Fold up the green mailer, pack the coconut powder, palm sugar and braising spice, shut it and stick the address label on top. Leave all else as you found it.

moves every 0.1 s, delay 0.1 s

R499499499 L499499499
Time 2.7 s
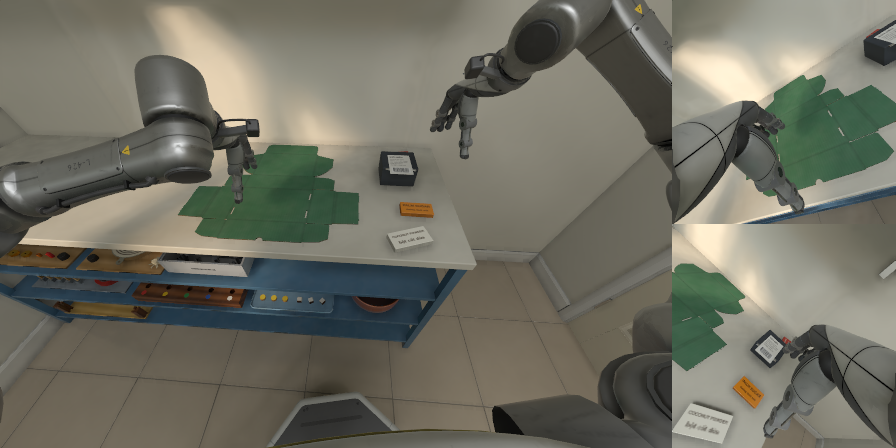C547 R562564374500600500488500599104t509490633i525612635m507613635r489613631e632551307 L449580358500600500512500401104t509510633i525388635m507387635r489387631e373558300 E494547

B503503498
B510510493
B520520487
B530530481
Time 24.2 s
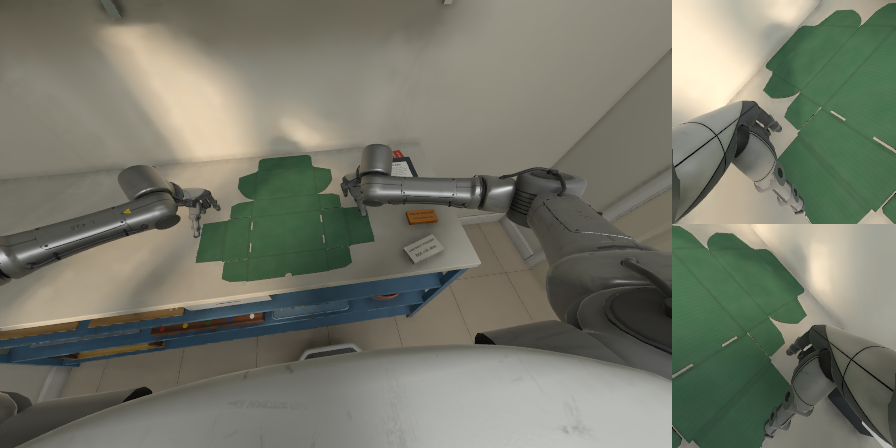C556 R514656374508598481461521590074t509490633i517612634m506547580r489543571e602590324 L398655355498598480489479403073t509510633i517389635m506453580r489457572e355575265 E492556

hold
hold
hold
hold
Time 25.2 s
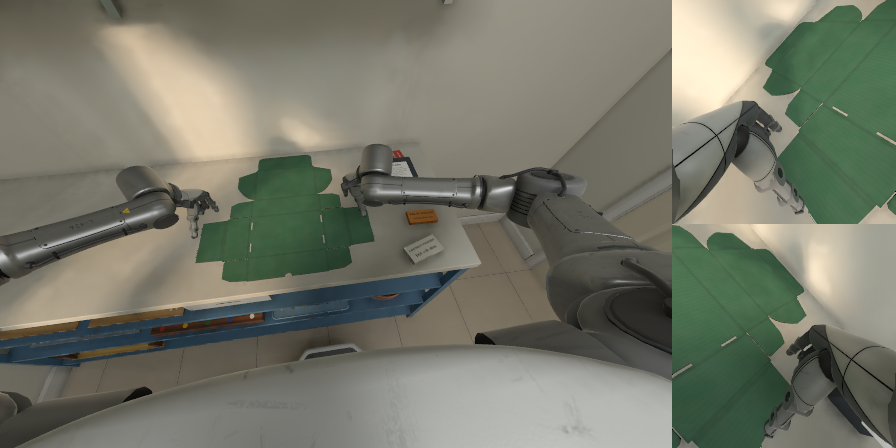C556 R514656374508598481461521590074t509490633i517612634m506548580r489543571e602590324 L397655355497598479489479403073t509510633i517389635m506453580r489457572e355575265 E492556

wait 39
R500511497 L501510497
R499523496 L501520496
R498524495 L501522496
R497516496 L500517497
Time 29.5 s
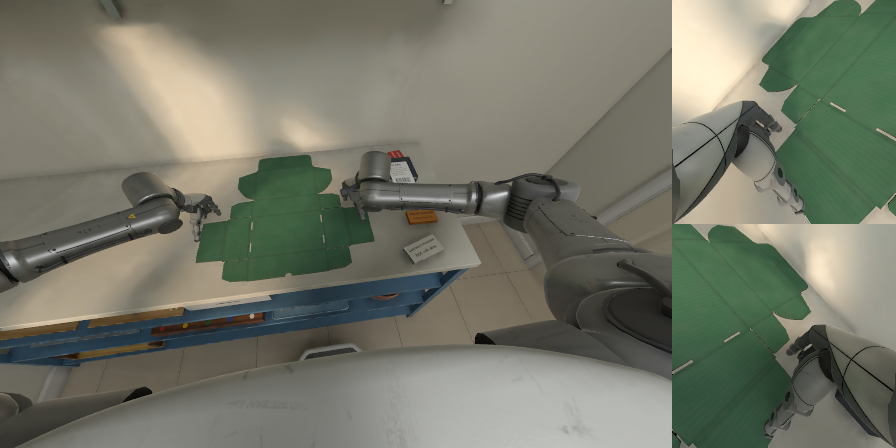C556 R514662373508598481461521590074t509490633i517612634m506548580r489543571e601593323 L397661354498598479489479403073t509510633i517389635m506453580r489457572e356578265 E492556

R496508493 L502509494
R495503489 L503504489
R498501482 L503501482
R501501475 L503500476e494496488
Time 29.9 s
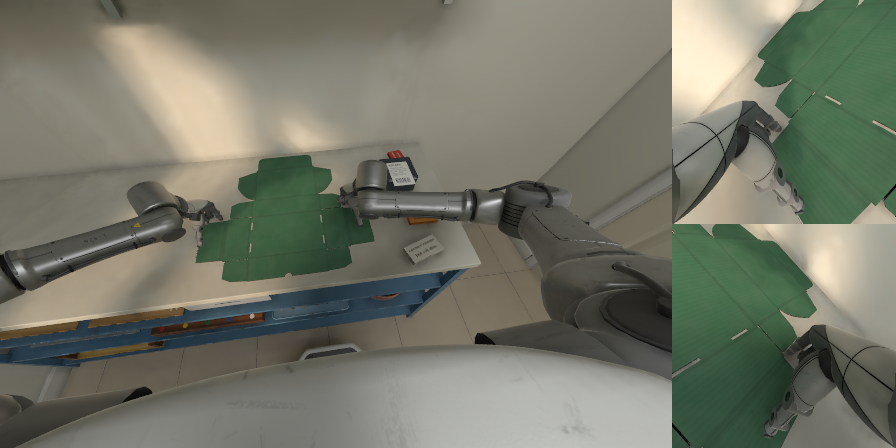C556 R512665370508598481461520590075t509490633i516614634m506548580r489543571e599596321 L398664352497598480489479403073t509510633i516388634m506453580r489457572e356581263 E492556

R504501472 L504500472
R505501471i500497501 L504500471
R505500472 L504500472
R505500472i500496501e508502493 L504500472
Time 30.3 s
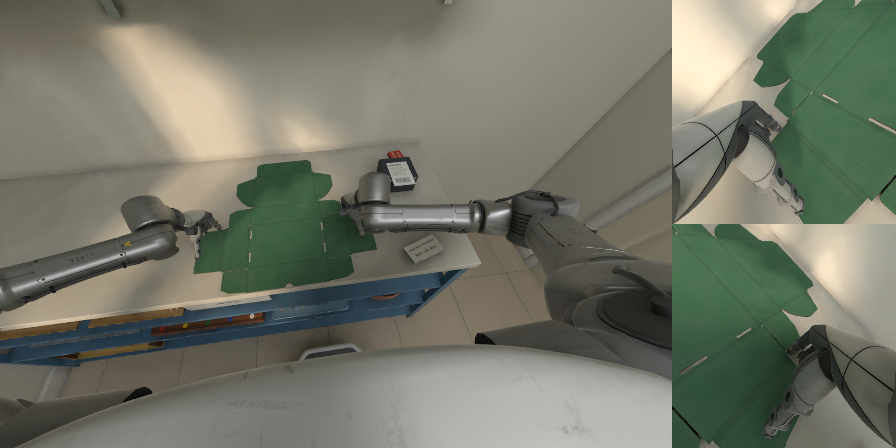C556 R513665359508598482461520590075t509490633i516614633m506548580r489543571e603599318 L399664341497598480489480403073t509510633i516388634m506453580r489457572e353579257 E492556

R505500472e508502493 L504500472
R505501473i501496501e507503493 L504500474
R503501482 L503500483
L502500492
